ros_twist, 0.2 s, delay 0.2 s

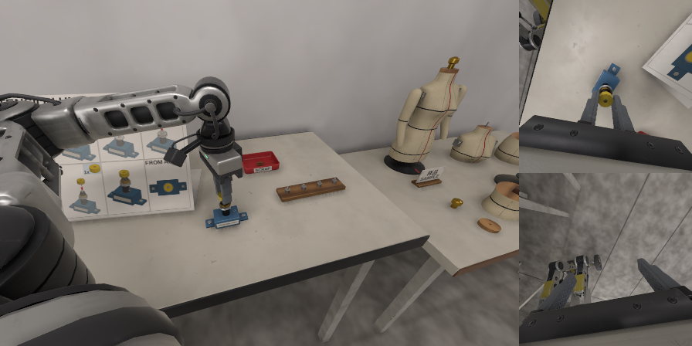R 303 -359 147, 0 0 -100, 0 -100 0, 110. L 336 333 88, 0 0 -100, 35 94 0, 24. Base. Head 38 36. Camera 109 54 398, 64 50 -58, 61 -79 0

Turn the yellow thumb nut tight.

right_twist: {linear: {x: 0.000, y: 0.000, z: 0.000}, angular: {x: 0.00, y: 0.00, z: 0.00}}
right_gripper: {position: 0.110}
left_twist: {linear: {x: 0.000, y: 0.000, z: 0.000}, angular: {x: 0.00, y: 0.00, z: 0.00}}
left_gripper: {position: 0.039}
cmd_vel: {linear: {x: 0.000, y: 0.000}, angular: {z: 0.00}}
head: {pan: 0.00, tilt: 0.00}
